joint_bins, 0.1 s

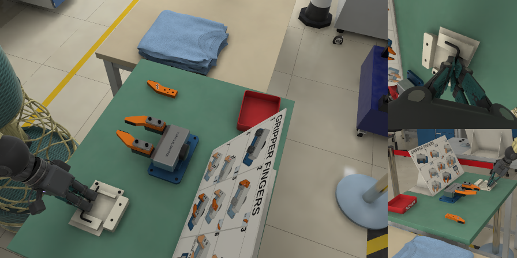R joints 157 11 4 126 -39 -3 -59, 696 -205 27, 49 15 -86, -87 -4 -49, 4. Torso joints 455. Camera 1060 -401 787, -21 55 -81, 92 38 2

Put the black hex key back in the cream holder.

128 128 128 128 128 128 128 44 128
